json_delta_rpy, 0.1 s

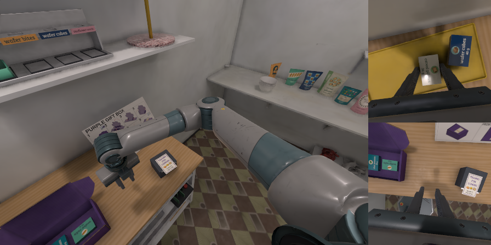R 471 121 230, 12 7 -99, 50 -87 0, 34. L 337 777 23, -10 18 -98, 87 48 0, 64. Base. Camera 135 -20 818, 70 -22 -67, -30 -96 0

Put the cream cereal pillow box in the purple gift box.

{"left": {"position": {"x": 0.4, "y": -0.1, "z": -0.2}, "grip": 0.48}}
